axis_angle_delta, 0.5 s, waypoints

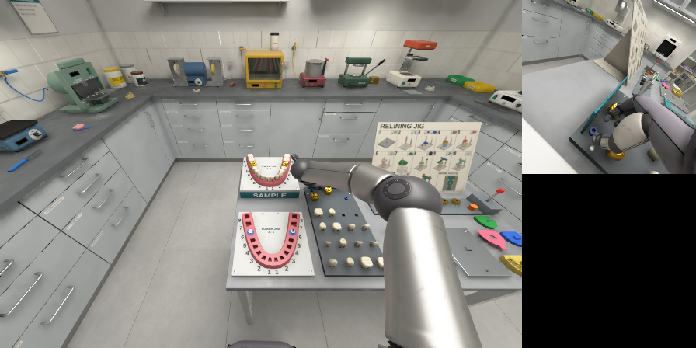R 645 -214 37, 34 4 -94, 10 -99 0, 14, tips 13 21 105, 13 58 105, 5 36 63, -8 34 56. Base. Camera 135 0 567, 74 1 -67, 2 -100 0

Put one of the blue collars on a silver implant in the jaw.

position: 0.7 0.0 -2.5; gripper: 1.4; thumb: 0.0 0.0 0.0; index: 0.0 0.0 0.0; middle: 0.0 0.0 0.0; ring: 0.0 0.0 0.0
